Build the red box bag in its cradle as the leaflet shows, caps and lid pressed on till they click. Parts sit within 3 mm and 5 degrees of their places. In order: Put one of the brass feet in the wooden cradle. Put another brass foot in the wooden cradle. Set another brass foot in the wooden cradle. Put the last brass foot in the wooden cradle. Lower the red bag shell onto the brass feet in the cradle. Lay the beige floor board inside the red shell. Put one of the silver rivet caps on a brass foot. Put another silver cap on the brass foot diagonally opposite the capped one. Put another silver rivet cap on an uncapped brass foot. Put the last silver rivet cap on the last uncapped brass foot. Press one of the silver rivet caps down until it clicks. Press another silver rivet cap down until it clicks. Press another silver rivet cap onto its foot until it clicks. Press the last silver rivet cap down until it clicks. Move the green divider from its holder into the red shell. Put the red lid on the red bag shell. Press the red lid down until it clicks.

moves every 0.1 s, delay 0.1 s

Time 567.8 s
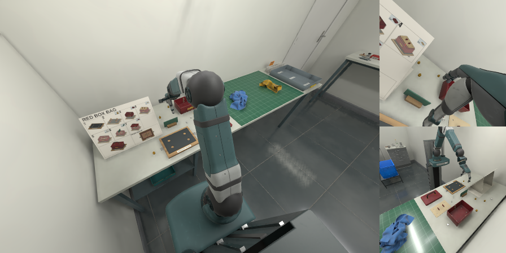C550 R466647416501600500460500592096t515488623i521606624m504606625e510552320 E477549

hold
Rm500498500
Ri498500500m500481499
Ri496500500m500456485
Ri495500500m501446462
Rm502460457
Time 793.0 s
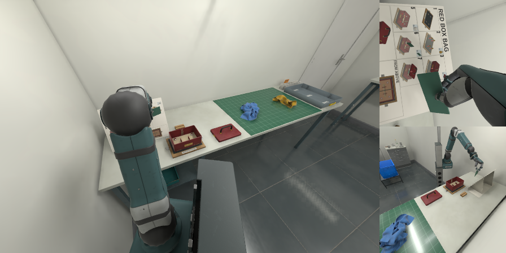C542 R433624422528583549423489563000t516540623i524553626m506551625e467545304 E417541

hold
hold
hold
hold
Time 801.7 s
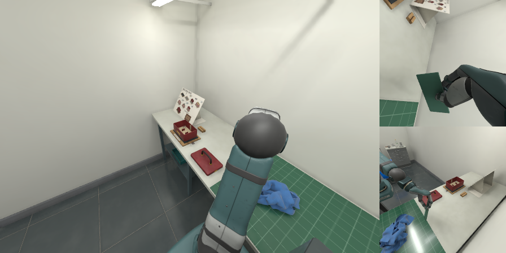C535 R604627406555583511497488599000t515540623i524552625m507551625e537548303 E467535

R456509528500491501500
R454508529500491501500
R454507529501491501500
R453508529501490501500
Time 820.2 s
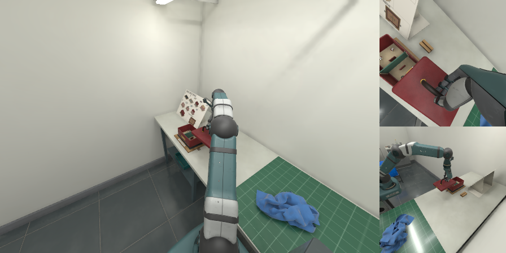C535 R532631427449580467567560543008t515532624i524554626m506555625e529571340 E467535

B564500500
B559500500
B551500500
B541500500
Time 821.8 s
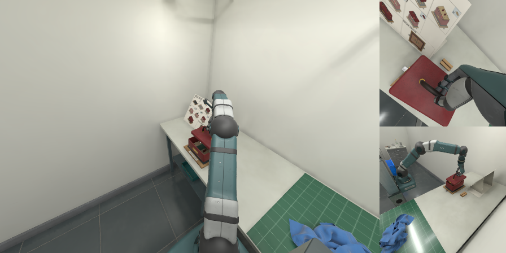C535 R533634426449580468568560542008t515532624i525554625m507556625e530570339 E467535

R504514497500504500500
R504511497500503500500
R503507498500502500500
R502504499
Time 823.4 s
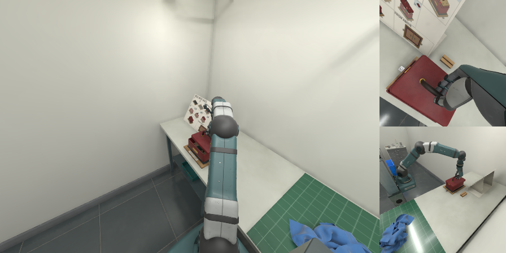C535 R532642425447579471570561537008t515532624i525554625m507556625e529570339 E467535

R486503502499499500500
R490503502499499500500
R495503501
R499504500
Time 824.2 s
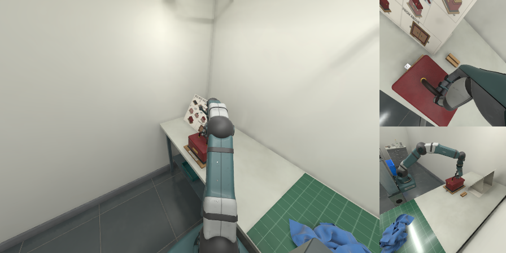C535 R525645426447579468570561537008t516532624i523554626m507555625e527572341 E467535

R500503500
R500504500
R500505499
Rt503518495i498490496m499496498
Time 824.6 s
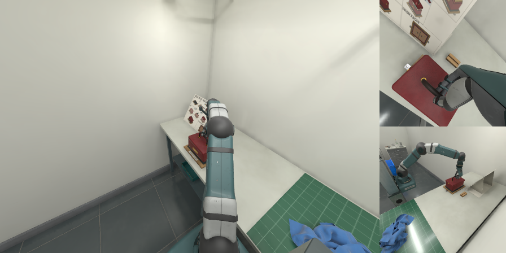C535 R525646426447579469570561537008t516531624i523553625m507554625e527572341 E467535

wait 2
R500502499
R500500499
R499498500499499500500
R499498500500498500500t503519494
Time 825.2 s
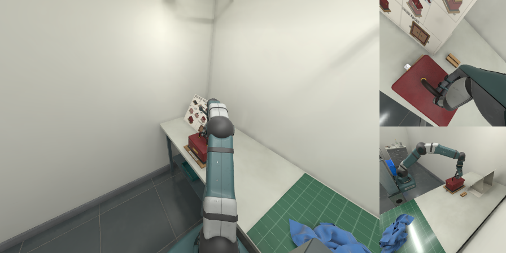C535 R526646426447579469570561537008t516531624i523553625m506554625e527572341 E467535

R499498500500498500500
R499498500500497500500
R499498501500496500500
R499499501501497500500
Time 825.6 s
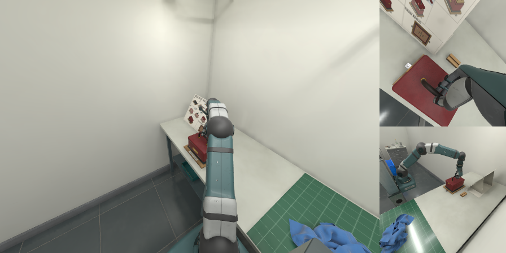C535 R525645426448579467568562539008t516532624i524554626m506555625e527572341 E467535

R499499500501498500500
R499499500
hold
hold
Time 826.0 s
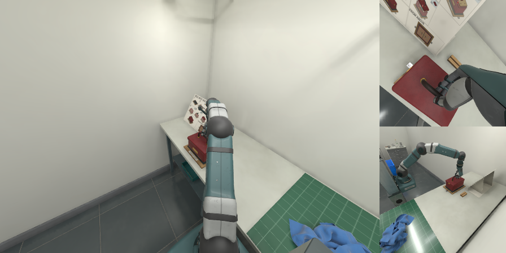C535 R525645426449579466567561542008t516532624i524554626m506555625e527572341 E467535

hold
R500499500500501500500
hold
R501500499500502500500
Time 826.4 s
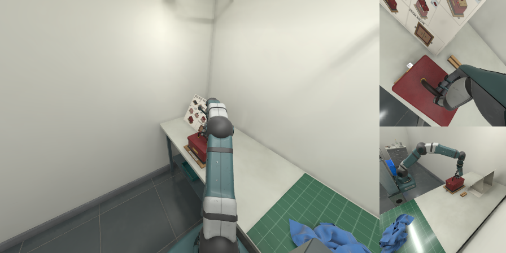C535 R525645426449579466567561542008t516532624i524554626m506555625e527572341 E467535

R501500499500502500500
R500501500
R500501500
R500502500
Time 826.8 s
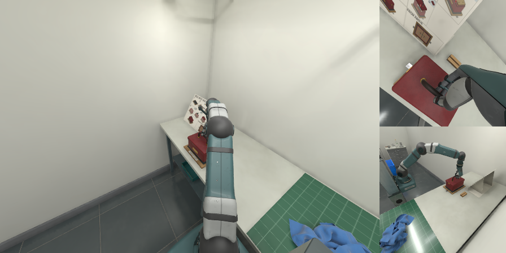C535 R525645426448579467568561540008t516532624i524554626m506555625e527572341 E467535

hold
R500502500
R500502500
hold
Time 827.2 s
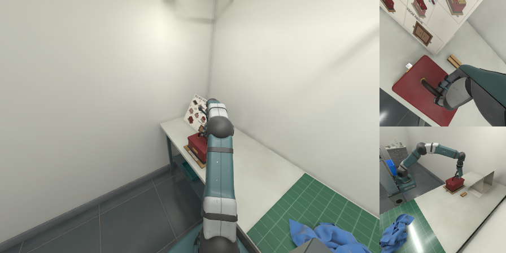C535 R525646426449579467568561540008t516532624i524554626m506555625e527572341 E467535

R500501500
hold
hold
hold
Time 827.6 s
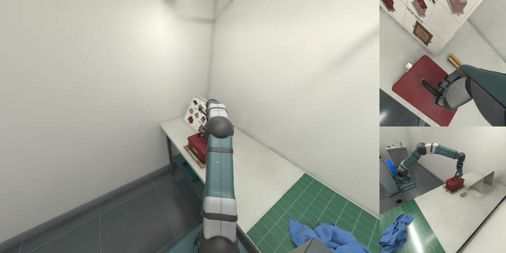C535 R525647426449579467568561540008t516532624i524554626m506555625e527572341 E467535

R500501499
R500503500
R500503500
R500503500
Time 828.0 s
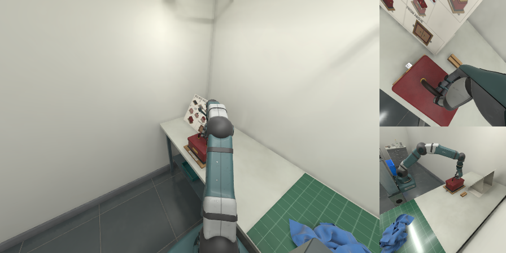C535 R525648426449579467568561540008t516532624i524554626m506555625e527572342 E467535

R500503499t502517494i497488495
R500503500
hold
R500501500t502513496i499491496m500496498
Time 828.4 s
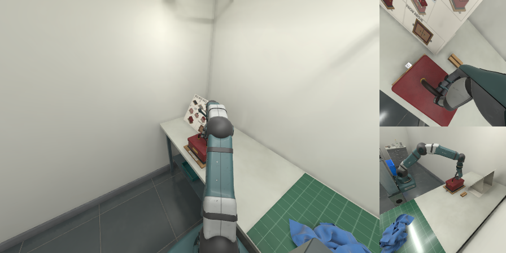C535 R525649426449579467568561540008t515532624i523554626m506555625e527573342 E467535

Rt501504499i500497499m500499500
Rt500499500i500501500m500501500
Rt500497500i500503500m500503500
Rt500496500i500505500m500505500
Rt500485500i499518500m500517500
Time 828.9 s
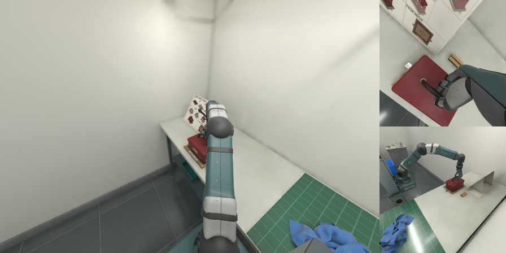C535 R525649426449579467568561540013t515529624i524556626m507557625e527573342 E467535

Rt500489500i499517500
Rt500496500i500512500
hold
hold
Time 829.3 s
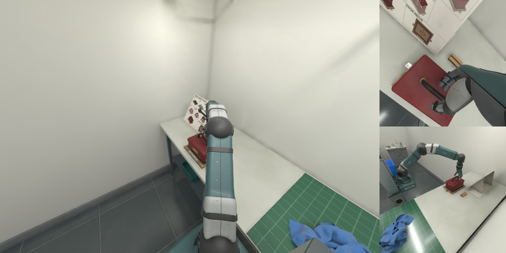C535 R525649426449579467568561540039t515519624i524573626m507573625e527573342 E467535

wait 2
R505492503500501500500
R509483505500502500500
R507474503500502500500
R500468497
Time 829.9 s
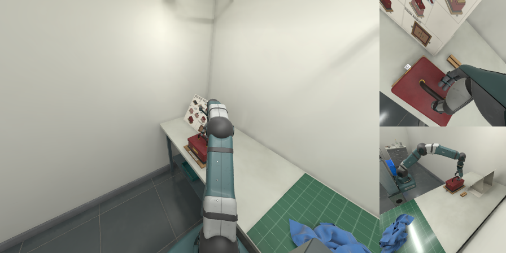C535 R527646427448579468569561539038t515520624i524574626m507574625e528573342 E467535

R487467487501501500500
R476471479
R470474475501501500500
R472477476
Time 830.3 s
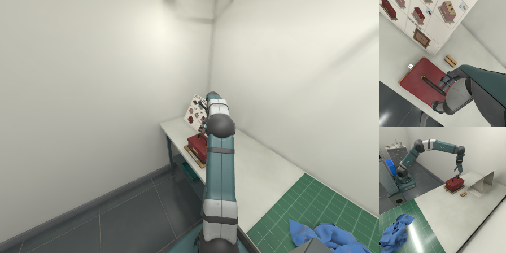C535 R522633423448580470569561539038t515520624i524574626m507574625e525566336 E467535

R483485485
R494495494500500500500
hold
hold
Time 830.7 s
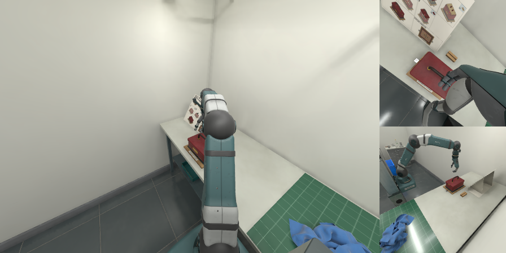C535 R515627416447580471570560539038t515520624i524574626m507574625e522559329 E467535

hold
Rt515506500i501510500m500505501
Rt541527492i502533495m500517503
Rt551547477i502551486m499552496
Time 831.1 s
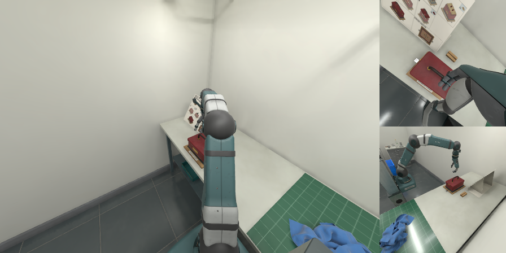C535 R515627416447580470570560539039t519521625i524576626m507575626e522559328 E467535

Rt534561461i502553474m498568480
Rt500561455i500531481m498549480
Rt487539471i500513489
Rt489514490i500507493m499509491
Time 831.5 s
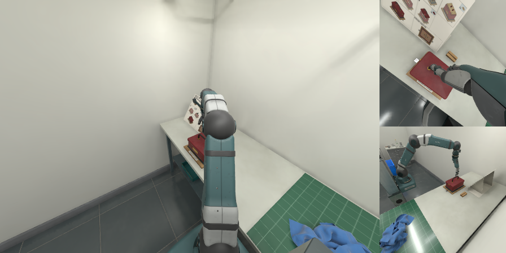C535 R515627416448580470570560539038t572586586i527636604m505642613e522559328 E467535

Rt495500502i501501499m500497502
Rt496492511i502493506m500450519
Rt489486516i502479517m500402499
Rt480481515i502475517m501407456
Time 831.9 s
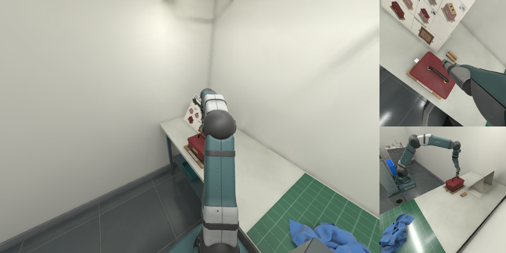C535 R515627416448580470570560539021t558599579i527638602m505633618e522559328 E467535

Rt478484509i501482511m502448443
Rt485492504
Rt494497500i500494503m500499488
Rt499498500m500500493
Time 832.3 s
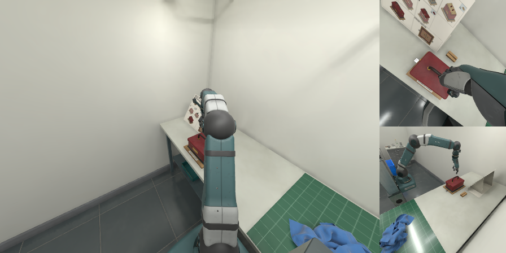C535 R515627416448580470570560539000t534580595i529614619m505540571e522559329 E467535

Rm500501495
R500504500t500498500
R500510501
R500513501
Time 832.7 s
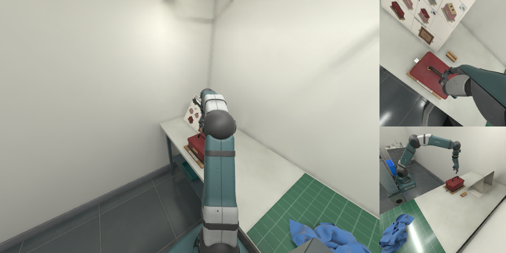C535 R515628416448580470570560539000t533578594i529609621m505540564e522560329 E467535

R500512500
R500512500
R500512500
R500509500
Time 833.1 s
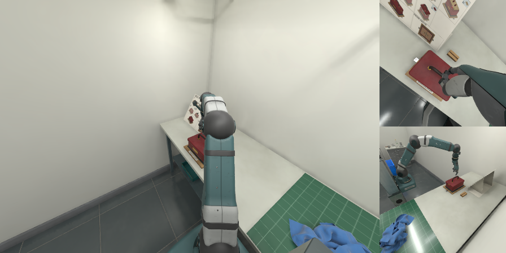C535 R515633417448580470570560539000t533578594i529609621m505540564e522560330 E467535

R500505500
R500503500
R500503500
R500504500
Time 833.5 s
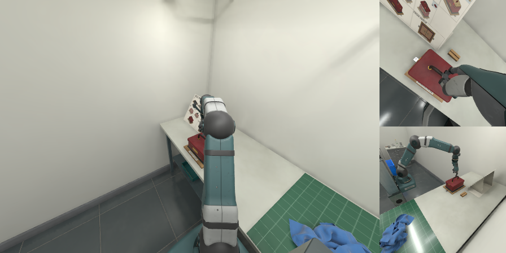C535 R515636417448580470570560539000t533578594i529609621m505540564e522561330 E467535

R499504499
R498506499i500501500
R497508499
R497509499499499500500
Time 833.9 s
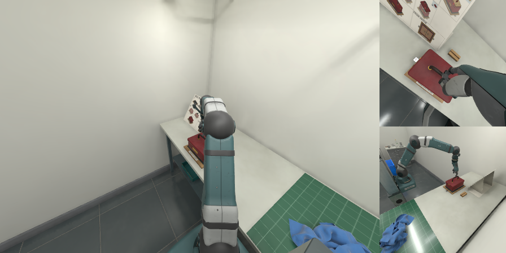C535 R514636417447580471570560540000t533578594i529609622m505540564e522560330 E467535

R497511498
R496513498i500502499
R495514498i501503499
R495516498
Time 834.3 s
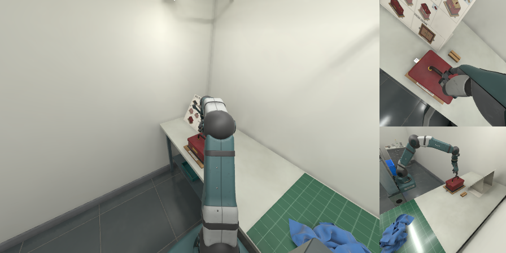C535 R514637417448581473569559541000t533578594i528608622m505540564e522560330 E467535

R495516498
R495517498495499500500
Ri502504499
Ri503504499
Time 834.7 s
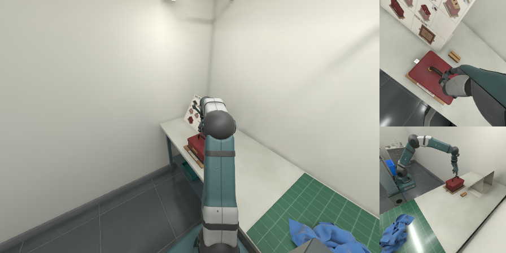C535 R514637418448581475570558542000t533578594i527608622m505540564e522559329 E467535

Ri503505498
Ri504505498
Ri504506498
R495516498
R496514499i505506498
R497511500
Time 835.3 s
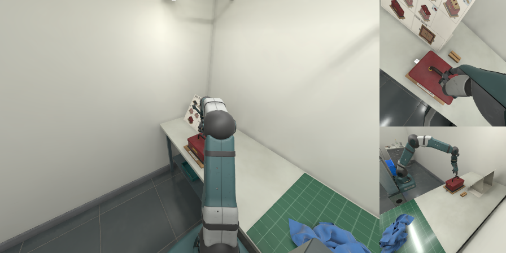C535 R514637417448581475570558542000t533578594i528609622m505540564e522559329 E467535

R498508500
R499505501495500500500i505506497
R499502501i504507497
R500498502
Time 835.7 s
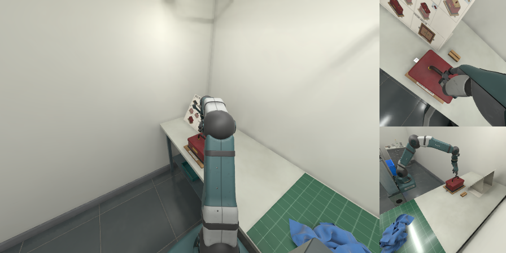C535 R514637417447581473570559540000t533578594i530611621m505540564e522560329 E467535

R501488501i501502499
R501479498i499500500
R501471491i497497501
R501466483500500500500i497496502
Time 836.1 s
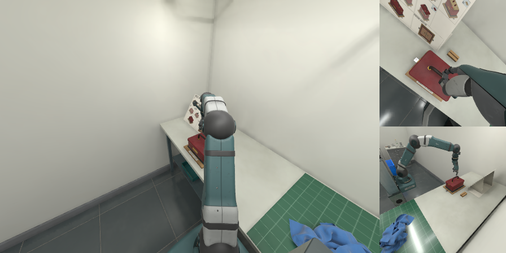C535 R515631416448580471570560539000t533578594i531615620m505540564e522560329 E467535

R503462472500501500500i498496501
R503463467i499497501
R502476478
R501491492
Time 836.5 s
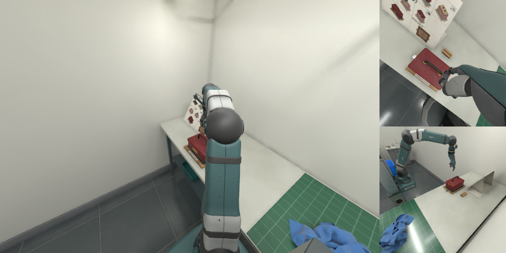C535 R516616405447580472570560539000t533578594i529610621m505540564e522552318 E467535

hold
hold
hold
Rt500494508i499500500m500499504
